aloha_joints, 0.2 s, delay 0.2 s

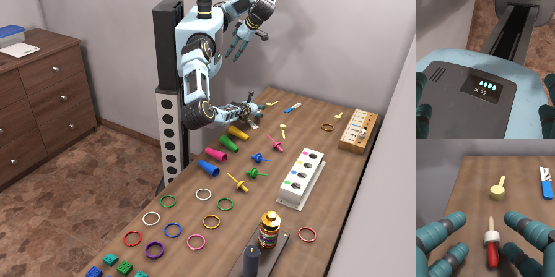R joints 26 69 -80 132 38 -5 90, 305 -37 825, 30 86 -42, 94 -33 0, 36, tips 19 -26 131, 19 26 131, -19 26 131, -19 -26 131. L joints 125 -11 -90 81 -24 108 9, 196 -74 1138, -49 34 -80, -6 -93 -36, 112, tips 19 66 131, 19 -66 131, -19 -66 131, -19 66 131. Torso joints 666. Base. Camera 362 -1446 1665, -16 79 -59, 98 20 0
[2.173, -0.188, -1.565, 1.416, -0.418, 1.893, 0.153, 1.00, 0.019, 0.066, 0.131, 0.019, -0.066, 0.131, -0.019, -0.066, 0.131, -0.019, 0.066, 0.131, 0.458, 1.198, -1.402, 2.297, 0.656, -0.085, 1.575, 0.32, 0.019, -0.026, 0.131, 0.019, 0.026, 0.131, -0.019, 0.026, 0.131, -0.019, -0.026, 0.131, 0.666, 0.000, 0.000, 0.000]

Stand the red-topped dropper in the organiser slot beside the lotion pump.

[2.173, -0.188, -1.565, 1.416, -0.418, 1.893, 0.153, 1.00, 0.019, 0.066, 0.131, 0.019, -0.066, 0.131, -0.019, -0.066, 0.131, -0.019, 0.066, 0.131, 0.449, 1.171, -1.421, 2.246, 0.649, -0.058, 1.557, 0.32, 0.019, -0.026, 0.131, 0.019, 0.026, 0.131, -0.019, 0.026, 0.131, -0.019, -0.027, 0.131, 0.666, 0.000, 0.000, 0.000]
